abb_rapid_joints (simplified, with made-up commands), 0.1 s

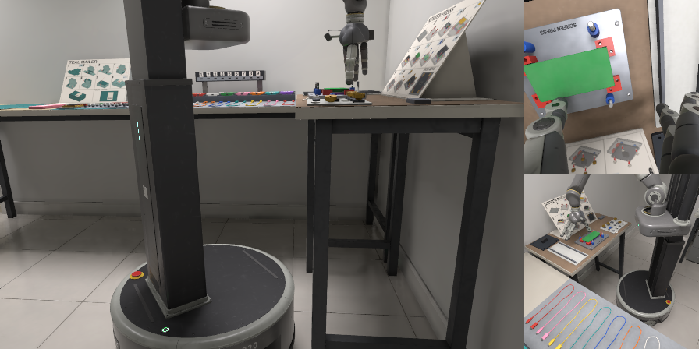R joints 23 36 17 110 -24 39 -46, 575 -74 919, 4 4 -100, 79 60 5, 152, tips 0 -89 177, 30 121 161, 0 90 178, -30 125 157. Torso joints 816. Base. Camera -380 -998 909, 51 82 -26, 85 -53 -2
MoveAbsJ [23.4,36.3,17.0,110.2,-23.9,39.0,-45.6], v10, fine, tool0;
g_MoveTo 152.3;
Set_thumb [0.0,-89.3,177.3];
Set_index [30.3,120.5,160.7];
Set_middle [0.0,89.9,178.5];
Set_ring [-30.3,124.6,157.0];
Set_torso [815.7];
Set_base [0.0,0.0,0.0];

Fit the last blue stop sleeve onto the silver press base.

MoveAbsJ [23.6,36.1,17.1,110.3,-23.9,39.1,-45.8], v10, fine, tool0;
Set_thumb [0.0,-88.3,176.3];
Set_index [30.3,124.3,156.4];
Set_middle [0.0,85.9,178.5];
Set_ring [-30.3,124.3,157.7];
